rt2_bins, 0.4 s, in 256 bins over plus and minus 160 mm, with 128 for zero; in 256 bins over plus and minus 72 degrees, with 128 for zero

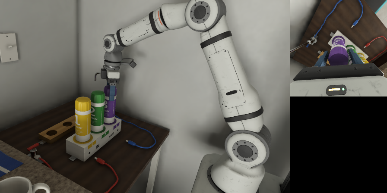R 615 -82 202, 0 0 -100, -69 73 0, 68. Base. Camera 164 598 562, 35 -85 -40, -89 -43 13

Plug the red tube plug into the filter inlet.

0 128 128 139 128 128 137 97 128 128 128
